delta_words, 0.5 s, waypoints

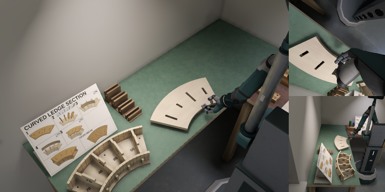R 331 1185 1020, -63 26 73, 1 94 -33, 23, tips 21 44 80, 22 80 125, 4 83 125. Base. Camera 1322, 0 75 66, 100 0 0

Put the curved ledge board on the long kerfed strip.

R left 5 down 79 away 2 tipaway 0 open 1t500501500i500501500 B500500500
